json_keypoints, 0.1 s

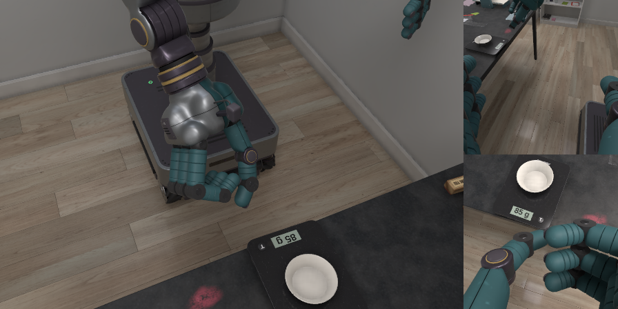R 909 -237 126, 61 19 -77, 30 -95 0, 0, tips 0 0 232, 37 18 173, 0 18 173, -37 18 173. L 609 236 283, 25 -88 -40, -96 -27 0, 202, tips 0 120 232, 37 -117 234, 0 -117 234, -37 -117 234. Camera 1335 -464 823, -58 28 -77, 41 91 3
{"right": {"points": [835.4, -259.8, 218.5, 905.6, -227.1, 126.3, 911.7, -246.2, 126.3], "thumb": [0.0, -0.4, 232.2], "index": [36.8, 17.9, 173.1], "middle": [0.0, 18.2, 173.0], "ring": [-36.8, 17.9, 173.1]}, "left": {"points": [579.5, 342.2, 330.9, 502.7, 206.3, 282.7, 716.1, 266.5, 282.8], "thumb": [0.0, 119.6, 231.8], "index": [36.8, -116.9, 234.5], "middle": [0.0, -116.9, 234.5], "ring": [-36.8, -116.9, 234.5]}}

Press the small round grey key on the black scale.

{"right": {"points": [813.9, -266.3, 229.5, 882.7, -232.7, 136.5, 888.9, -251.7, 136.4], "thumb": [0.0, -0.6, 231.8], "index": [36.9, 18.0, 173.0], "middle": [0.0, 18.5, 173.2], "ring": [-36.9, 18.0, 173.0]}, "left": {"points": [579.9, 341.7, 331.2, 503.2, 205.9, 282.4, 716.5, 266.3, 282.9]}}
